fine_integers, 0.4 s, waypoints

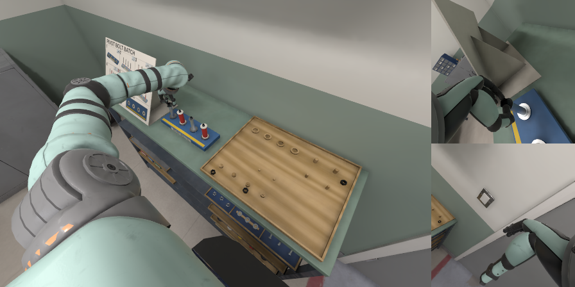R 406 -351 507, 0 0 -100, 100 0 0, 81, tips 13 -10 103, 18 89 104, 3 90 105. L 428 638 92, -1 0 -100, 21 -98 0, 6, tips 14 -25 90, 15 -51 91, 6 -36 59. Base. Head 40 47. Camera 100 52 581, 45 44 -78, 64 -76 -6
40646,-35071,50699,-22198,-22182,31,8060,1259,-1035,10329,1784,8899,10427,338,8963,10528,42842,63810,9221,31238,3270,-100,586,1443,-2530,8966,1507,-5113,9108,553,-3639,5927,0,0,0,7015,8192

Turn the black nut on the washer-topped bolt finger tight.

40478,-35071,50755,-22195,-22176,2,8060,1258,-1031,10331,1785,8896,10429,337,8961,10529,42841,63887,9198,29669,-10118,-53,0,1543,-3184,8763,1619,-4514,8898,554,-3642,5533,9,-21,-3,7011,8189
